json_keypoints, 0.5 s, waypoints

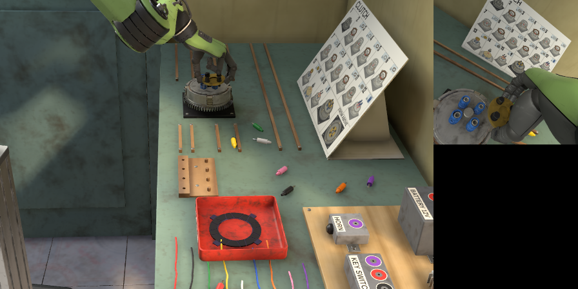R 340 -520 112, 2 -9 -100, 5 -99 9, 54, tips 16 12 125, 23 81 125, 7 81 125, -10 43 56. Base. Camera -1115 -662 814, 85 7 -53, 11 -99 3
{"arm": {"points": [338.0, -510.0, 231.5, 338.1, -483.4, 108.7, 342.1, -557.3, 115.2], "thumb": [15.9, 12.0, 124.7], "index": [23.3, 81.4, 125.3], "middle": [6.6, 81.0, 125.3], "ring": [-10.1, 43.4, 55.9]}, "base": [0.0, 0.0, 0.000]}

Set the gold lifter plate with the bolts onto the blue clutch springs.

{"arm": {"points": [392.0, -500.9, 230.3, 388.7, -474.1, 109.6, 394.6, -533.3, 111.0], "thumb": [14.9, 21.0, 123.6], "index": [23.0, 78.0, 125.3], "middle": [5.6, 76.0, 125.3], "ring": [-10.1, 43.5, 55.9]}}
